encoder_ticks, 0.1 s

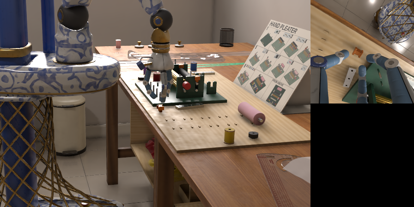R joints 55 31 22 120 -21 33 -122, 375 -237 863, 0 0 -100, -23 97 0, 36, tips 0 -41 146, 16 10 147, -16 9 147. Torso joints 535. Base. Camera 325 -1908 1338, 2 96 -29, 100 -2 2
2679,2399,2298,3411,1809,2422,660,36,0,-41,146,16,10,147,-16,9,147,535,0,0,2048

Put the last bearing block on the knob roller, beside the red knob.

2675,2405,2294,3411,1805,2416,664,35,0,-41,146,16,10,147,-16,9,147,535,0,0,2048
